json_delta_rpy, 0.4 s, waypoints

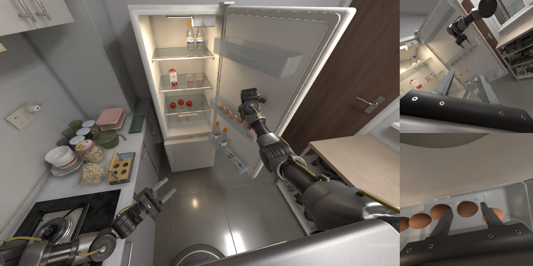R 692 -425 454, 12 -30 -95, -93 -36 -1, 64. L 418 70 385, 52 -85 11, -48 -39 -79, 54. Base. Camera 132 -15 975, 70 -14 -70, -19 -98 0

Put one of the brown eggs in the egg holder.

{"right": {"position": {"x": -1.0, "y": 1.1, "z": -29.9}, "rotation": {"roll": 0.7, "pitch": 0.4, "yaw": -0.5}}, "left": {"position": {"x": -0.6, "y": -0.2, "z": 0.3}}, "base": {"forward": -0.1, "left": 0.0, "turn_left": 0.0}}
